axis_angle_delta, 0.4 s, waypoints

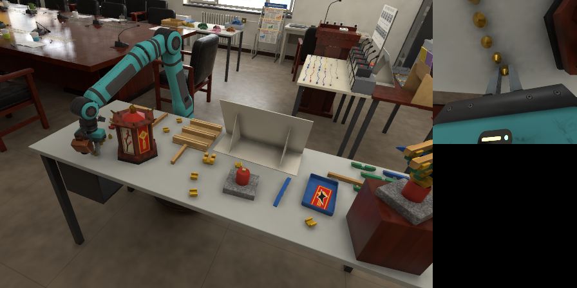R 633 -335 798, 0 0 -100, 0 100 0, 17. Camera 1557 223 1518, -83 0 -56, -5 100 7

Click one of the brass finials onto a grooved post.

position: 0.1 1.2 14.2; rotation: -0.83 -0.55 -0.04 0.1; gripper: 0.0
